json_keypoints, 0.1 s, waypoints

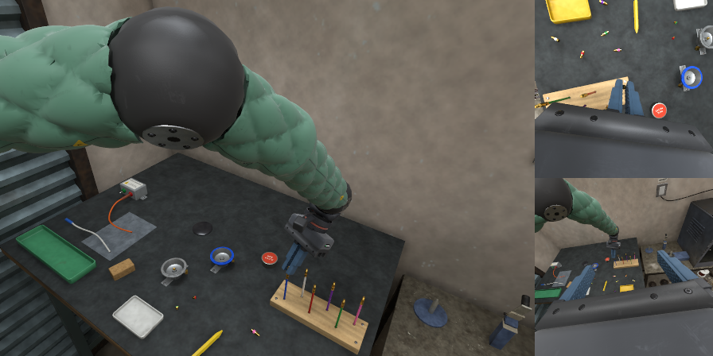R 636 -120 560, 53 78 -34, 83 -55 5, 110. L 790 341 142, -43 -25 -87, -48 88 -1, 7. Camera 648 -154 727, 12 83 -54, 99 -11 6
{"right": {"points": [572.2, -213.3, 601.3, 581.5, -84.5, 557.2, 690.0, -155.8, 563.4]}, "left": {"points": [841.8, 370.9, 246.2, 783.3, 352.8, 142.1, 796.3, 329.3, 142.4]}}

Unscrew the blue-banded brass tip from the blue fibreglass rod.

{"right": {"points": [572.3, -213.6, 601.3, 581.6, -84.8, 557.1, 690.2, -156.1, 563.4]}, "left": {"points": [792.6, 402.1, 245.1, 777.5, 343.2, 141.2, 797.4, 341.5, 141.3]}}
